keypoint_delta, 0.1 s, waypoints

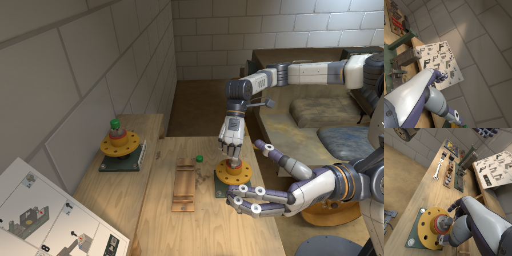R 124 528 600, 0 100 1, -28 1 -96, 43, tips 15 7 125, 15 87 126, 7 43 74, -10 40 66, -21 39 59. L 87 288 301, -84 -15 51, 53 -15 83, 96, tips 15 12 123, 21 -106 124, 4 -106 125, -13 -107 122, -28 -104 102. Base. Camera 658, -2 56 83, 100 4 0

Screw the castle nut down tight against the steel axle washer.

R500502501495501486505499510t500511500i500489500m500500499r500500500l500500500 L500500500 B500500500
